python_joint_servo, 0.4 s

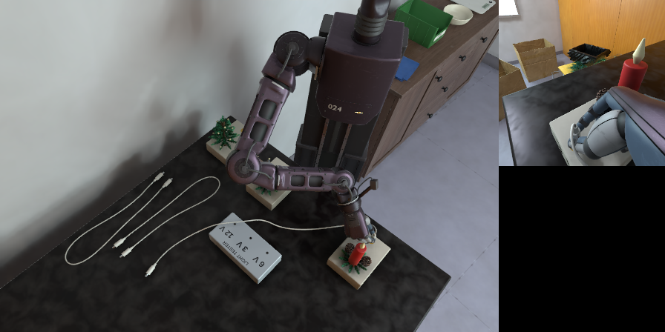R joints 54 17 -107 117 3 -62 128, 321 155 1068, -16 60 -78, 99 15 -8, 1, tips 12 29 105, 13 48 105, 6 38 54, -9 35 49, -18 34 44. Torso joints 928. Base. Camera 856 -52 2071, -55 -16 -82, -28 96 0
arm.servo_j([0.949, 0.294, -1.868, 2.038, 0.047, -1.085, 2.227])
arm.gripper.move(0.001)
arm.move_thumb(0.012, 0.029, 0.105)
arm.move_index(0.013, 0.048, 0.105)
arm.move_middle(0.006, 0.038, 0.054)
arm.move_ring(-0.009, 0.035, 0.049)
arm.move_little(-0.018, 0.034, 0.044)
torso.move(0.928)
base.move(0.000, 0.000, 0.000)

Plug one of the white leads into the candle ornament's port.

arm.servo_j([0.926, 0.292, -1.874, 2.012, 0.025, -1.070, 2.227])
arm.gripper.move(0.000)
arm.move_thumb(0.015, 0.051, 0.096)
arm.move_index(0.017, 0.027, 0.095)
arm.move_middle(0.006, 0.038, 0.053)
arm.move_ring(-0.009, 0.036, 0.048)
arm.move_little(-0.018, 0.035, 0.043)
